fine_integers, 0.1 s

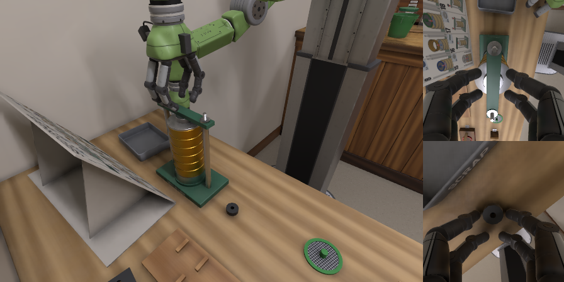R 468 -229 16, 0 0 -100, -62 -79 0, 36, tips 18 -26 147, 18 26 147, -18 15 144, -18 -15 144. L 593 -32 242, 0 0 -100, -99 -11 0, 35, tips 19 25 147, 18 -26 147, -18 -25 146, -18 26 146. Camera 830 355 464, -51 -61 -60, -75 66 -3
46768,-22948,1617,29669,-10259,13,3620,1805,-2637,14686,1842,2583,14706,-1842,1508,14373,-1842,-1458,14365,59304,-3212,24246,-23338,20977,12,3505,1868,2550,14657,1842,-2555,14662,-1842,-2494,14642,-1842,2556,14623

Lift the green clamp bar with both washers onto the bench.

46751,-22938,1657,29671,-10257,18,3853,1804,-2708,14680,1842,2666,14705,-1842,2608,14673,-1842,-2559,14665,59290,-3208,24251,-23341,20983,1,3532,1868,2566,14662,1842,-2577,14667,-1842,-2520,14648,-1842,2582,14630
